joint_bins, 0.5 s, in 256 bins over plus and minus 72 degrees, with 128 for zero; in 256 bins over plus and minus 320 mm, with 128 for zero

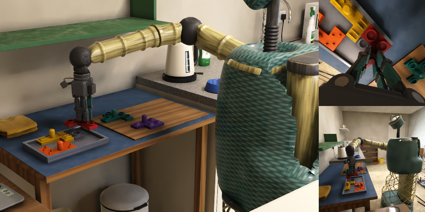R joints 105 -1 79 83 107 82 -128, 683 283 94, 0 0 -100, 48 -88 0, 17. Torso joints 557. Camera -772 1194 709, 71 -63 -32, -67 -75 0

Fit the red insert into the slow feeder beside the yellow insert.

126 127 124 129 126 124 129 1 128
